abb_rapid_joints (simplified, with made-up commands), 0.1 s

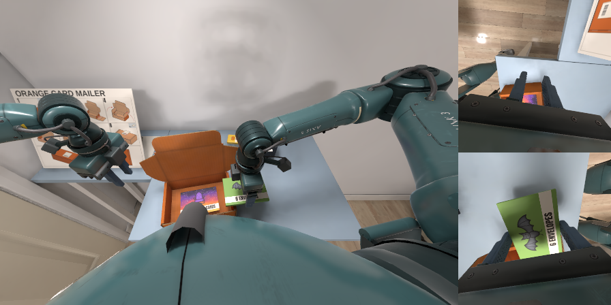R joints 92 37 -106 128 -99 78 6, 320 -110 90, 1 -1 -100, -100 7 -1, 90. L joints 107 56 -114 117 -85 78 -51, 398 235 142, -1 0 -100, 94 -34 -1, 30. Torso joints 440. Base. Head -11 49. Camera 106 -15 515, 65 -13 -75, -20 -98 0
T_ROB_R: MoveAbsJ [91.8,37.1,-106.3,128.4,-98.9,77.9,5.9], v10, fine, tool0;
T_ROB_R: g_MoveTo 90.2;
T_ROB_L: MoveAbsJ [107.4,55.8,-113.8,117.5,-85.1,77.9,-50.7], v10, fine, tool0;
T_ROB_L: g_MoveTo 30.1;
Set_torso [440.2];
Set_base [0.0,0.0,0.0];
Set_head [-11.4,48.6];

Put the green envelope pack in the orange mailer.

T_ROB_R: MoveAbsJ [91.2,26.3,-104.3,123.2,-97.0,78.5,10.3], v500, fine, tool0;
T_ROB_R: g_MoveTo 87.0;
T_ROB_L: MoveAbsJ [107.1,55.8,-114.0,117.4,-85.5,77.5,-50.7], v20, fine, tool0;
Set_torso [443.5];
Set_base [-0.1,0.0,0.0];
Set_head [-11.6,48.5];
